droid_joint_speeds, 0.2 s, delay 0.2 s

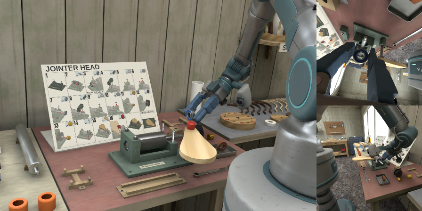R joints 33 57 85 38 73 -148, 553 -159 928, -3 72 -69, -100 -4 0, 38. Torso joints 256. Base. Camera -233 518 1283, 80 -52 -30, -53 -85 8

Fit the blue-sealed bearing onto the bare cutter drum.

[-0.03, 0.23, -0.08, 0.06, -0.13, -0.09, 0.69, 0.000, 0.000, 0.000, 0.00]
